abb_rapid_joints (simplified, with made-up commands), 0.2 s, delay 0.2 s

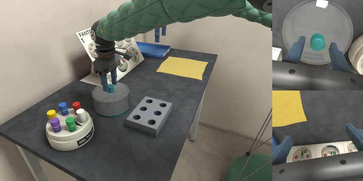R joints 103 25 -86 96 -78 98 -108, 761 26 228, 0 0 -100, 0 100 0, 110. L joints -53 142 39 87 122 -68 23, 880 350 107, 0 0 -100, 11 99 0, 50. Torso joints 550. Base. Camera 541 895 474, 32 -78 -53, -93 -37 -3
T_ROB_R: MoveAbsJ [102.7,24.7,-85.6,95.7,-77.9,98.3,-107.6], v10, fine, tool0;
T_ROB_R: g_MoveTo 110.0;
T_ROB_L: MoveAbsJ [-53.4,142.3,39.0,86.6,121.9,-68.1,23.5], v10, fine, tool0;
T_ROB_L: g_MoveTo 50.4;
Set_torso [549.7];
Set_base [0.0,0.0,0.0];

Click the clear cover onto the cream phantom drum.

T_ROB_L: MoveAbsJ [-54.7,142.4,38.6,86.8,121.2,-66.5,23.8], v30, fine, tool0;
T_ROB_L: g_MoveTo 10.4;
